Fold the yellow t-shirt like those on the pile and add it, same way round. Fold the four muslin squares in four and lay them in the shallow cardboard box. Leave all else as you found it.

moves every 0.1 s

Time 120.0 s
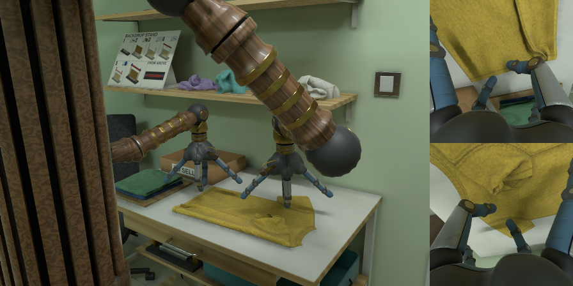C515 R556632542506599508512491599037t500472678i646500657m500529678r356500659e557554432 L482634587502600501483501401038t500529679i646500657m500471679r354500658e403580518

R505503509504511498500 L511505512508501499500
R506502510503512499500 L510504512504501500500
R506502510503512499500 L509505512501502500500
R506503511503512499500 L509504512
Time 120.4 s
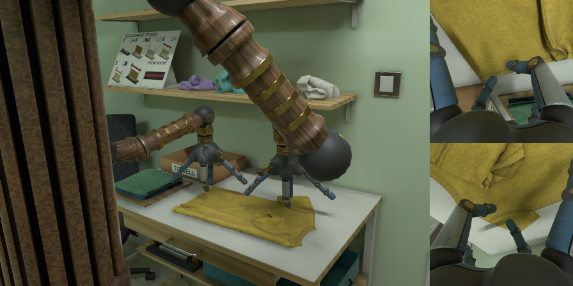C515 R559633546509599512530486594037t500472678i646500657m500529678r356500659e553557434 L488636593501600508481508402038t500529679i646500657m500471679r354500658e406579522

R505503511503512499500 L507504511499501500500
R505503510503512499500 L507503511
R506503510503511499500e496502509 L506503510499501500500
R505503510503510499500e498501510 L505503508
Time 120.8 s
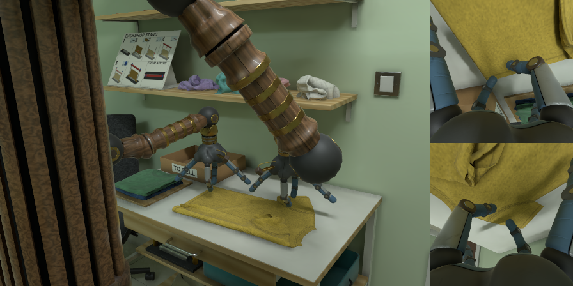C515 R562635552512598514547482587037t500472678i646500657m500529678r356500659e550559438 L491639597501600506479506402038t500529679i646500657m500471679r354500658e410577527

R505502508502509499500 L504502507499501499500
R503501506502507500500 L502501504
R501501504502505500500 L501500503
R500500502 L500500501500500500500
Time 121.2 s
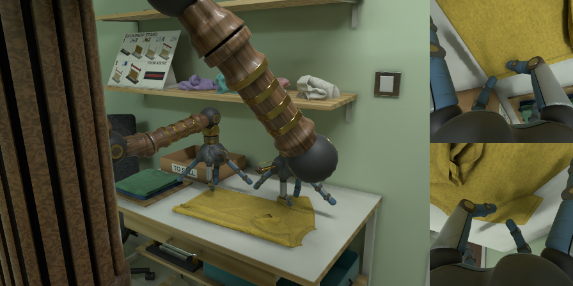C515 R564637555513598515556480580037t500472678i646500657m500529678r356500659e548560440 L493640600502600505478505402038t500529679i646500657m500471679r354500658e412576529

R499499500
hold
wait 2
R499498500 L499499500
Re503502503 Le502503502
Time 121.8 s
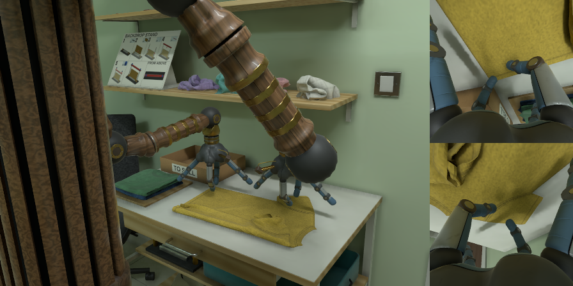C515 R564636555514598515556480580037t500472678i646500657m500529678r356500659e548560440 L493639600501600505478505402038t500529679i646500657m500471679r354500658e412576529

Re504506502 Le503508502
R499499499e504510502 Le503511503
Re505511502 L499498500e503513504
Re505512502 Le503515504
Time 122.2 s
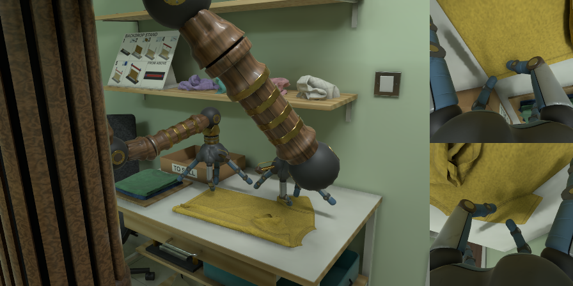C515 R564636555514598515556479580037t500472678i646500657m500529678r356500659e550565440 L493639600501600505478505402038t500529679i646500657m500471679r354500658e412581529

Re506514503 Le504516504
Re506514503 Le504517505
Re506514503 Le504517505
Re506514504 Le505517505
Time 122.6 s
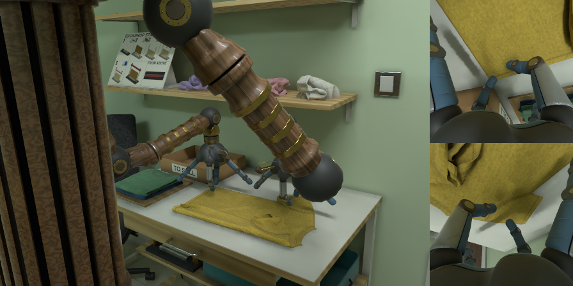C515 R564636555514598515556479580037t500472678i646500657m500529678r356500659e552571440 L493639600502600505478505402038t500529679i646500657m500471679r354500658e413589530

Re506514504 Le505517505
Re506513504 Le505516506
Re506511504 Le505513505
Re504509504 L499500500e504510505
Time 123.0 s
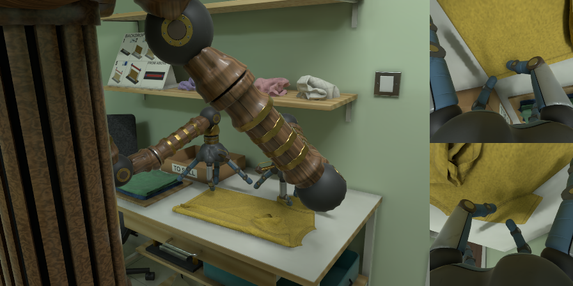C515 R564636555514598515556479580037t500472678i646500657m500529678r356500659e554577440 L493639600502600505478505402038t500529679i646500657m500471679r354500658e414597532

R499500500e503507504 Le503508504
Re503504503 L499500499
hold
hold
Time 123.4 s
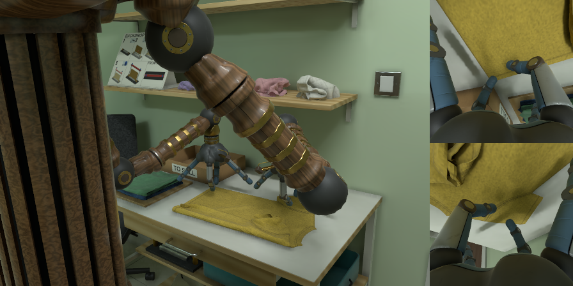C515 R564636555514598515556480580037t500472678i646500657m500529678r356500659e555580441 L493639600501600505478505402038t500529679i646500657m500471679r354500658e415599532

R501501503500502500500 L499500500
R503502506499503501500 L500501501
R505503510499504501500 L500501502499500500500
R507503514499505501500 L501501503
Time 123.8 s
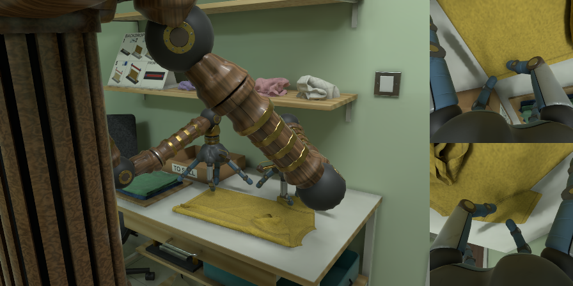C515 R566638559513598513561481577037t500472678i646500657m500529678r356500659e555579444 L493640601501600504478504402038t500529679i646500657m500471679r354500658e415599533

R507504515499505502500 L501501503499500500500
R507504514499505502500 L501501502
R507503514499506501500 L501501502499500501500
R507503514500506501500 L501502502
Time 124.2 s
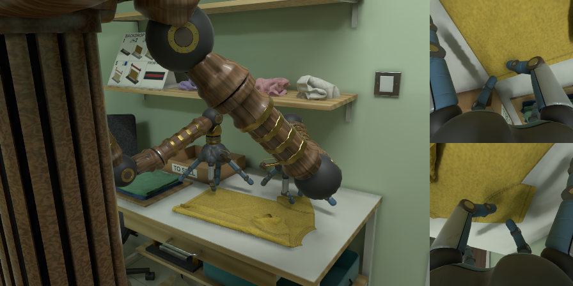C515 R569640565511599510568485572037t500472678i646500657m500529678r356500659e556576453 L494641602500600503478502402038t500529679i646500657m500471679r354500658e417598535

R508503515499505502500 L501502502499500500500
R509503515498504503500 L501502502
R509504516497504504500 L502502503499500500500
R509504515497504504500e505483529 L502502503499500500500
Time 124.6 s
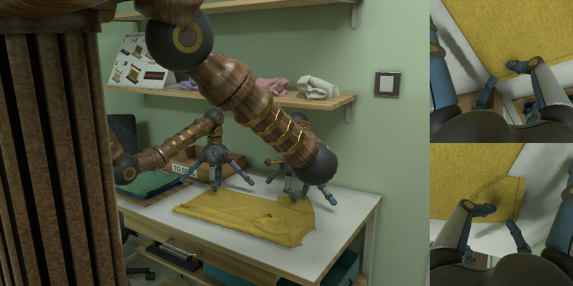C515 R573642572506600505573492567037t500472678i646500657m500529678r356500659e557572463 L495642603500600501478501402038t500529679i646500657m500471679r354500658e418597536

R506504511497503504500 L501503502499500500500
R504504506497502504500 L499504500
R501504502498501503500 L499505500
R500504500499500502500 L499506500
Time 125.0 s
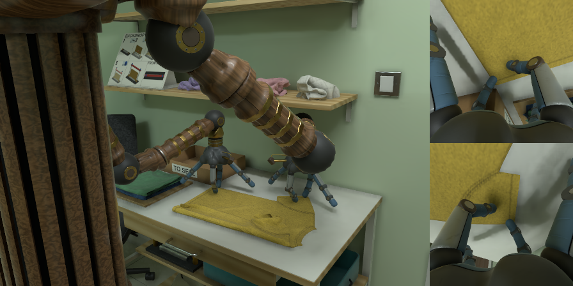C515 R575644575500600500575499566037t500472678i646500657m500529678r356500659e557567471 L496644604500600500478500402038t500529679i646500657m500471679r354500658e418597537

hold
R499500500500500500500 L499501499
Rt500499501m500500501
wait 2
R499501499 L499501499
L499502499
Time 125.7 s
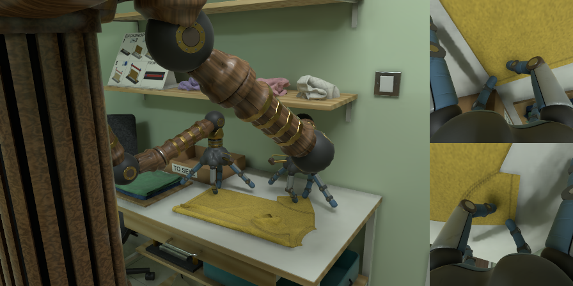C515 R575645575500600500575500566037t500472679i646500657m500528679r356500659e557567472 L495645604500600500478500402037t500528679i646500657m500472679r354500658e418597537

R499502499m500501500 L499503500m500499500
hold
Lt500501501
Lt500502501m499498501
hold
R499503499m500501501 L499503499
hold
R499502499t500501501m500499501r498500498 Lt500499501m500501501
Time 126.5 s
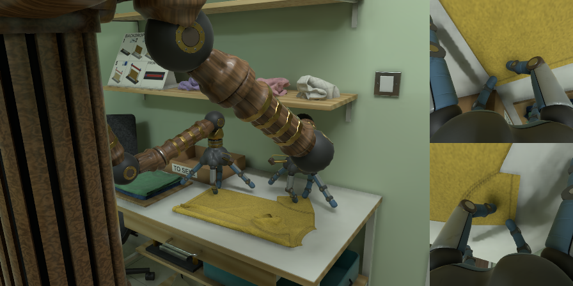C515 R575645575500600500575500566037t500472679i646500657m500528679r356500659e557567472 L495645604500600500478500402036t500528678i646500657m500472678r354500658e418597537

Rt500504499i499500501m500495498r499500499 Lt500497499i499500501m500505498r502500501
Rt500508496i495500504m500489495r502500502 Lt500492496i495500504m500512494r505500505
Rt500508496i492500506m500488494r507500505 L499503500t500490495i492500507m500515492r508500506
R499502500t500506497i492500506m500491496r508500507 Lt500491496i492500506m500513494r508500506
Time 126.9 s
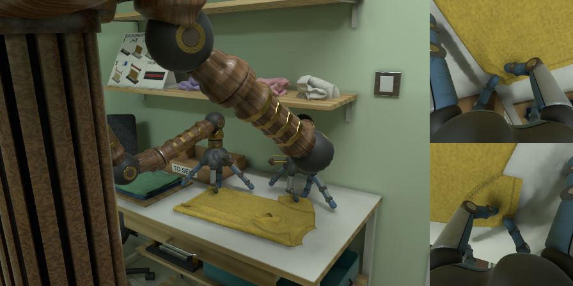C515 R575646575500600500575500566020t500479676i641500661m500519675r360500663e557567472 L495646603500600500478500402018t500520675i642500661m500482673r359500662e418597537

Rt500508496i492500506m500489494r507500506 Lt500490495i492500506m500515492r508500506
R499500499t500506498i492500505m500492496r504500503 L498501500i492500506m500510495r508500505
Rt500503499i492500505m500495498r504500503 Lt500497499i492500505m500504498r508500505
R499501499t500500501i492500505m500500501 L499501499t500501501i492500505m500499502r508500505
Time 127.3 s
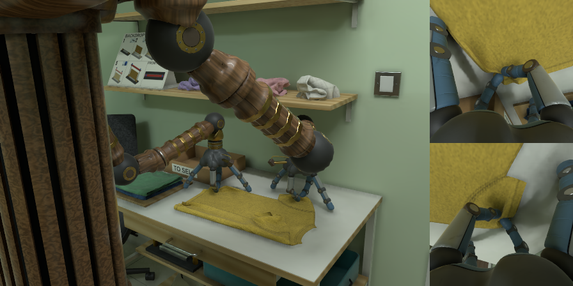C515 R575646575500600500575500566003t500486673i631500668m500509670r368500669e557567472 L495647604500600500478500402000t500513672i632500669m500493668r369500669e418597536

Rt500498502i494500504m500504503r503500502 L500502499t500502503i492500505m500496504r508500505
R500501499t500496503i494500504m500506504 Lt500503503i492500505m500494505r508500505
R500502499t500496504i495500503m500506505r501500500 L499502500t500503504i493500504m500495505r509500504
Rt500495504i496500503m500505504r497500498 L499503500t500503504i498500501m500496504r505500503
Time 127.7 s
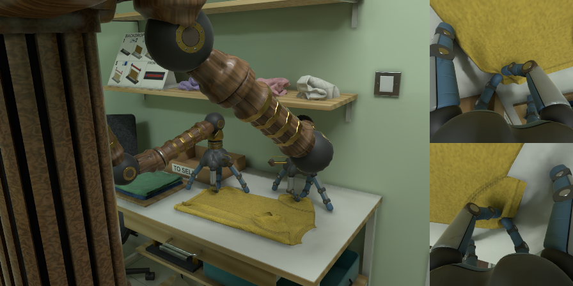C515 R575646575500600500575500566008t500486674i624500672m500514674r371500671e557567472 L495647603500600500478500402005t500513673i623500674m500489673r379500674e418597536

Ri501500500m500505503 Li502500499m500496504r498500499
Ri505500498r498500498 L499504500i504500497r493500497
Rt500494503i509500495m500505503r496500497 Lt500505503i508500495m500494503r489500494
Rt500493504i515500490m500506504r490500492 Lt500509505i514500491m500491504r484500490
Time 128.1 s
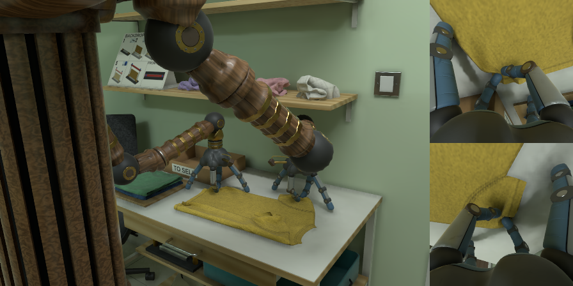C515 R575646575500600500575500566010t500486675i628500671m500515675r368500669e557567472 L495646604500600500478500402004t500512674i626500672m500488674r374500672e418597537

Rt500492504i515500489m500507504r488500491 L499503499t500510505i516500489m500489505r484500489
R499503499t500492504i514500489m500508504r490500491 Lt500511505i514500489m500489505r485500489
Rt500491504m500509504 Lt500511505i509500492m500490504
Rt500495504m500505504 Lt500508504m500493503
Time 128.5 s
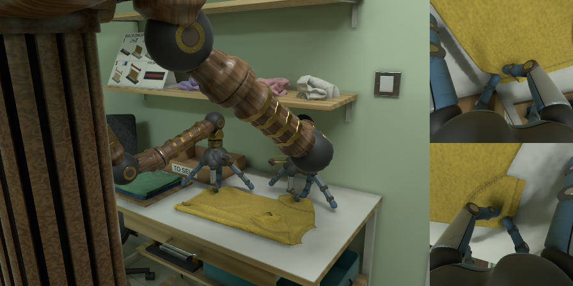C515 R575646575500600500575500566015t500483676i645500659m500517676r356500659e557567472 L496646604500600500478500402014t500517676i643500660m500483676r356500659e418597537

R498503499t500498501i499500500m500500501r499500500 L498504499t500502502i501500499m500500501r499500499
Rt500503499i495500504m500493497r503500503 Lt500498500i495500505m500506498r502500502
Rt500507497i492500506m500488494r508500506 L499504499t500494498i492500506m500511495r506500505
R499502499t500507497i492500506m500489494r508500506 Lt500493496i492500506m500512493r508500506
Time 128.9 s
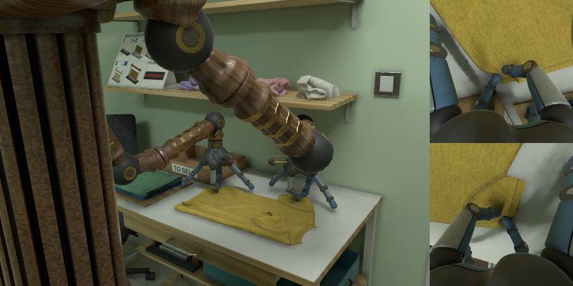C515 R575646575500600500575500566005t500487674i641500661m500511674r358500661e557567472 L495646604500600500478500402006t500513675i642500661m500487674r359500662e418597537

Rt500508496i492500506m500487492r508500506 Lt500493496i491500507m500513492r508500506
R499501499i492500505m500490494r508500506 Lt500496498i495500503m500508495r506500504
R499502499t500505498i492500505m500492495r508500505 Li498500501m500507496r502500501
Rt500503499i492500505m500493496r508500505 L498502499
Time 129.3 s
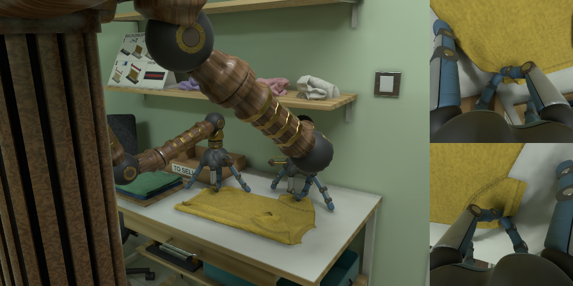C515 R575646575500600500575500566000t500489673i631500668m500509673r368500668e557567472 L496646604500600500478500402000t500510673i627500672m500491672r373500672e418597536

Ri492500504m500494497r508500505 L498503500t500497499i503500498r497500498
Rt500502499i493500504r508500505 L499503500i504500497m500506497
Rt500501500i494500504m500496498r509500505 Lt500498499m500505497r496500497
Rt500503499i496500503m500493497r508500504 Lt500496498m500508495
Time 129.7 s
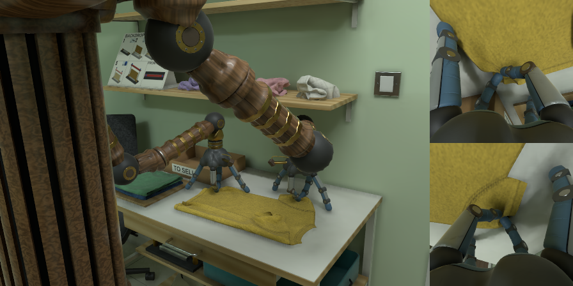C515 R575646575500600500575500566000t500489674i622500673m500509673r378500674e557567472 L495646604500600500478500402000t500510673i624500674m500491673r374500673e418597536

R499503499t500507496i494500503m500487492 L499504500t500492495m500514491
Rt500511494m500483489 Lt500489493m500518488
Rt500514492m500479485 Lt500488492m500520486
Rt500514491i498500501m500478484r501500501 Lt500487492
R500502499
Rt500514491
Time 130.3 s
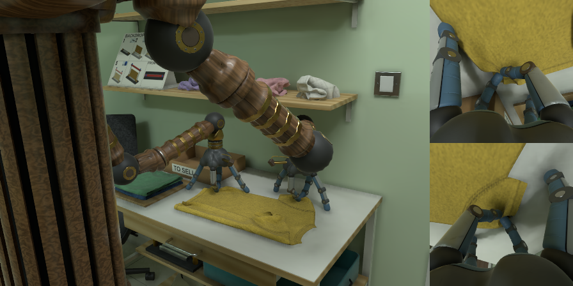C515 R575646575500600500575500566000t500490674i616500677m500509673r383500677e557567472 L495646604500600500478500402000t500510673i624500674m500492673r377500675e418597537

Rr501500500 Li505500497
hold
Rr501500500 L498503500
hold
Lr494500496
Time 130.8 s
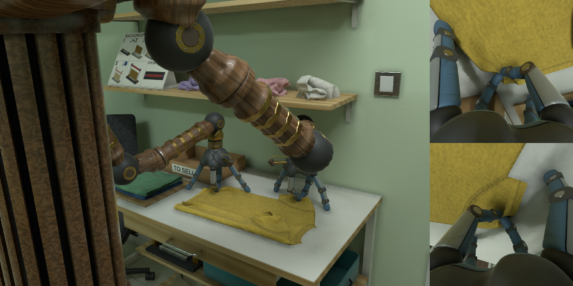C515 R575646575500600500575500566000t500490674i616500677m500509673r384500677e557567472 L495646604500600500478500402000t500510673i628500672m500491673r377500674e418597537

L499503499m500521485
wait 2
R498500499502500498500 L498499499502501500500
R497496497504500495500 L498495498504501499500
R495491495506499492500 L497491497506501498500
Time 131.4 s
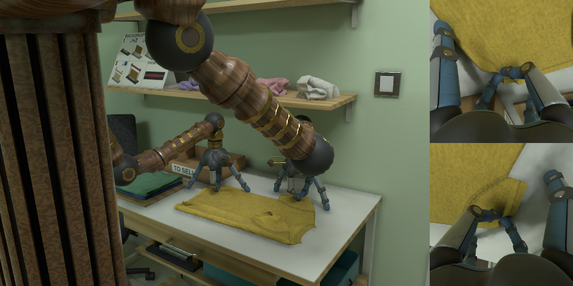C515 R575646575503600503575496566000t500490674i616500677m500509674r384500677e556569469 L495646604500600503478503403000t500510674i628500672m500492673r376500674e417598535

R494487492508499490500 L496488495507502498500t500486491
R491485489509498490500 L495490494508505497500
R490486488508497491500 L496492494508506497500
R488488486508496491500 L495495494508507497500
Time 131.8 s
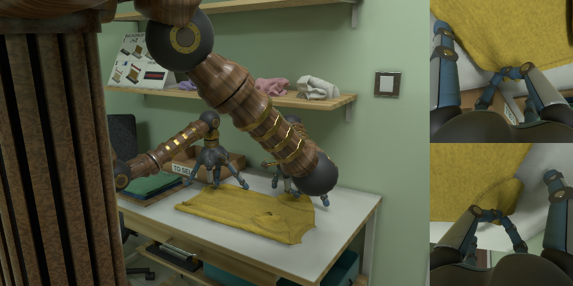C515 R572640571517597516571477566000t500490674i616500677m500509674r384500677e555577455 L494641602505599514472515405000t500510674i628500672m500492673r376500674e412601529

R488489485508497491500e492515469 L495496494508507497500
R487491484507497492500e492513471 L494497495508507497500
R488493483506497494500 L495498495508507497500
R488495484505497495500 L495499494507507497500
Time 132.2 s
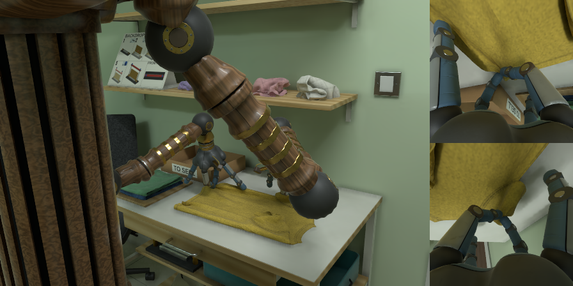C515 R568635564527592528564461566000t500490674i616500677m500509674r384500677e550584441 L492640600511596525463528412000t500509674i628500672m500491673r376500674e405604521

R487495484504497495500 L495499494506507497500
R487496483504497495500 L495499495506507497500
R487497483504498496500e489508475 L496499495506507496500m500522484
R487497483505498496500e490506475 L496499495506508496500
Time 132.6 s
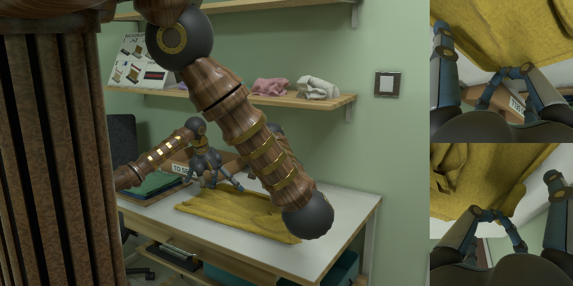C515 R563633557532587536558452565000t500490674i616500677m500509674r384500677e545589429 L491639598519593532455538419000t500509674i628500672m500491673r376500674e399606513

R487497482504497496500 L495499495507508496500
R487498482504497496500 L495500495507507496500
R487499483504498496500 L495500495506507496500
R487500484504497496500 L495500495505508496500
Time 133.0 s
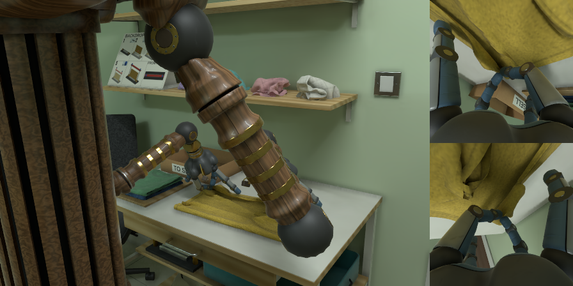C515 R557633549536582544552443564000t500490674i616500677m500509674r384500677e540590416 L490639596529588539448548429000t500509674i628500672m500492673r376500674e392607505

R488501483503496497500 L495500495505509495500
R488502483503497498500 L495501495505509495500
R487502483503497498500m500477483 L494501495505508495500
R488501483503496497500 L494501495505508495500
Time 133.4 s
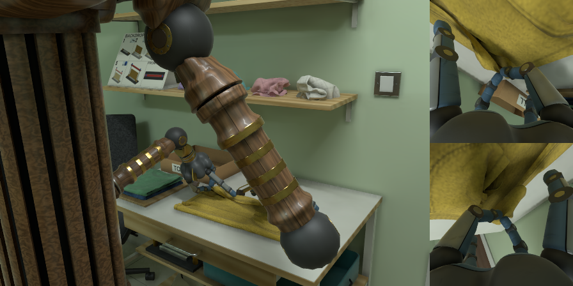C515 R552633542537578550546437563000t500490674i616500677m500509674r384500677e540588404 L488639594540582540443557441000t500509674i628500672m500492673r376500674e386607497

R487501483504496497500 L495501495505508494500
R487503483504497498500 L495501496505509494500
R488503483503496498500 L494501496505509495500
R488504484502496498500e513483481 L495502495504508495500
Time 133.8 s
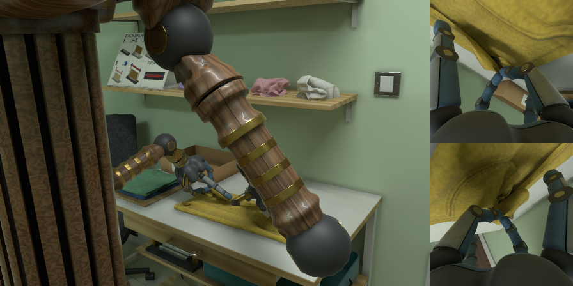C515 R547634535537573557540432562000t500490674i616500677m500509674r384500677e541584392 L487640591551576540440565453000t500509674i628500672m500492673r376500674e380607490

R488505484502496498500e520479484 L496502496503508495500
R489505485502496499500e515482485 L496503496502508496500
R490505488502496499500e513484488 L496503497502507497500
R492503491502497499500e514486494 L497502498502505497500
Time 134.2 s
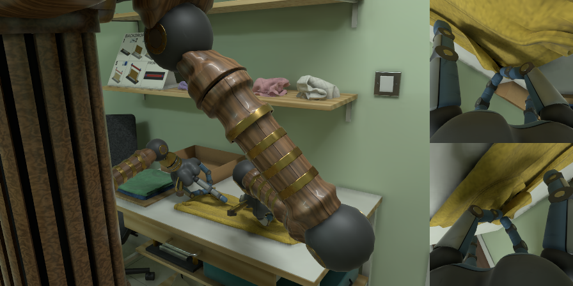C515 R543637528535570562535429561000t500490674i616500677m500509674r384500677e548576386 L486641590560571536439570463000t500509674i628500672m500492673r376500674e376606486

R495502493501498499500e512489497 L497501499501503498500
R497501497e507494499
hold
hold
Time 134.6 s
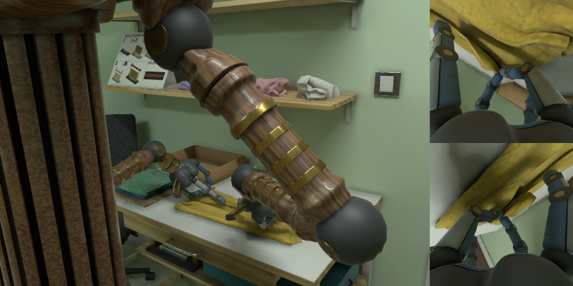C515 R542637527535569563533428561000t500490674i616500677m500509674r384500677e551573385 L485641589562570536439572466000t500509674i628500672m500492673r376500674e375606485

hold
hold
hold
R498499499
R498500499 L499499499
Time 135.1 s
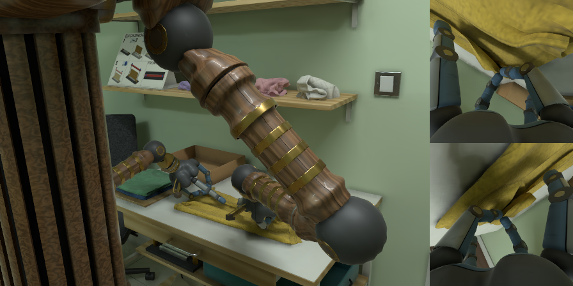C515 R541637526535570563533428561000t500490674i616500677m500509674r384500677e551573385 L485641589562570536439572465000t500509674i628500672m500492673r376500674e375606485

R498500498
R498500498t500513492m500479485 L499498499t500488492m500520486
R497500498t500510494m500482488 Lt500490494m500517488
R497501498t500509494m500483489 L499498499t500492495m500513491
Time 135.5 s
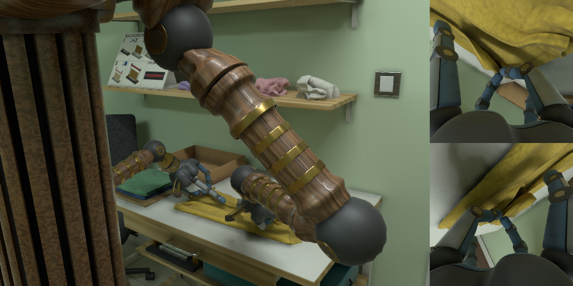C515 R541638526535570563533428561000t500490674i616500677m500509674r384500677e551573385 L486641589562570535439572465000t500509674i628500672m500492673r376500674e375606485

R497500498t500505497i508500496m500489493r492500496 L498498499t500496498m500508495r495500497
R497500498t500496501i517500491m500501500r480500489 L498498499t500498499i501500499m500506497
R497499498t500490504i525500485m500510504r480500488 L498498500t500501500i505500496m500502499r490500494
R498499498t500489504i517500489m500513505r484500489 L499498500t500506503i510500492m500493503
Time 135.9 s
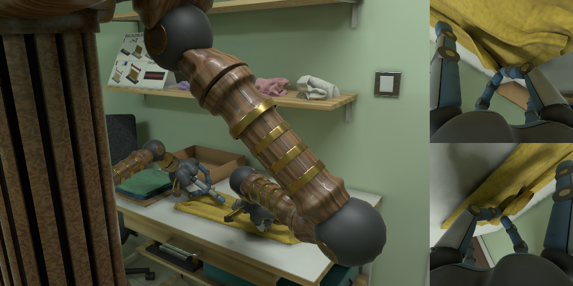C515 R540638525535570563533428561011t500483677i637500665m500514676r366500667e550573384 L485640589562570535439572465000t500511675i627500673m500492673r370500670e375605485

R498499498t500491503i514500489m500513504r486500489 L499497499t500512504i520500484m500486505r488500490
R498499498m500507502 L498497499t500509504m500488505
R498498498t500496501m500505501 L497498499t500509502i515500488m500489503r491500493
R498498498t500497500 L497498499t500503500m500495501
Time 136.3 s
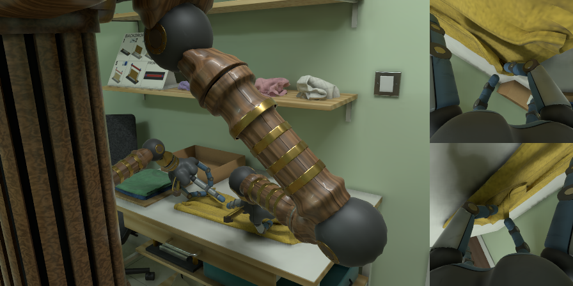C515 R540638524535570563533428561028t500476679i646500658m500524679r354500658e550572383 L485639588562570535439572466025t500523679i642500661m500478678r363500665e375605484

R498498498t500496500m500504500 L497497499t500506500i505500496m500493501
R498497498t500498500m500502500 L497497499t500502500i502500498m500497500r495500496
R498496498499500501500t500497500m500504500 L497496498499500501500t500504500m500495500r495500495
R498494497496500502500 L496493498498500503500
